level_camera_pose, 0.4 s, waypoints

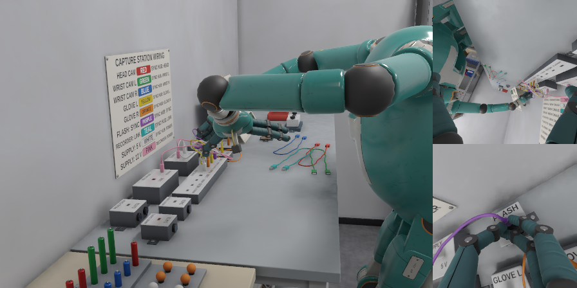R -80 408 1758, -66 74 12, 52 33 78, 0, tips 0 -5 143, 12 13 147, -12 -3 142. L 64 276 1090, 31 67 68, -95 26 18, 126, tips 0 101 126, 12 -102 129, -12 -102 128. Base. Camera 1275, -1 24 97, 100 3 0
R480602689434574512552533578000t500500500i500500500m500500500 L516569522531567568405526518126t500500500i500500500m500500500 B500500500

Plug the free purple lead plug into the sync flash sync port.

R480602689436576512553533578000t500510493i500486493m500502499 L516569523t500501500
